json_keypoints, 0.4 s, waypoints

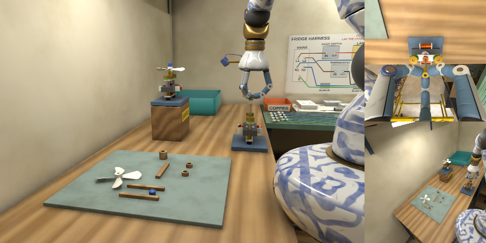R 329 -303 158, 2 0 -100, -36 -93 -1, 8, tips 0 -12 132, 11 6 132, -10 6 132. Base. Camera 211 558 290, 37 -90 -24, -92 -38 -1
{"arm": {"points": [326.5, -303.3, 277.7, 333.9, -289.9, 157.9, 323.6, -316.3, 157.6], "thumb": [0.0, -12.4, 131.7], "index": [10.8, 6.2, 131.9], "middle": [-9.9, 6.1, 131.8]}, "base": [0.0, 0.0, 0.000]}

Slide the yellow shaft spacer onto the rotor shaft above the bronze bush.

{"arm": {"points": [326.2, -303.9, 267.6, 333.0, -294.7, 147.7, 325.6, -313.3, 147.6], "thumb": [0.0, -6.1, 127.8], "index": [1.4, 0.8, 125.7], "middle": [-1.4, 1.8, 125.9]}, "base": [0.0, 0.1, 0.000]}
